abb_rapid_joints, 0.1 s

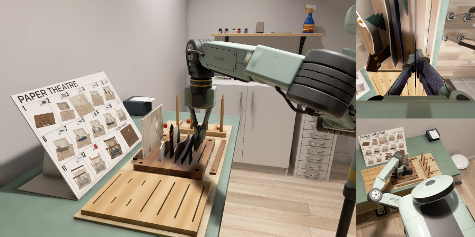R joints -74 111 74 120 64 93 40, 608 57 931, 0 1 -100, -100 0 0, 2. Torso joints 590. Base. Camera 466 799 1229, 26 -92 -31, -96 -27 0
MoveAbsJ [-73.5,110.9,74.1,119.9,64.3,93.0,40.2], vmax, fine, tool0;
g_MoveTo 1.9;
Set_torso [589.7];
Set_base [0.0,0.0,0.0];

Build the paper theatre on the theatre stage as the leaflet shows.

MoveAbsJ [-70.9,109.8,77.3,122.6,66.5,89.6,36.2], vmax, fine, tool0;
g_MoveTo 0.0;
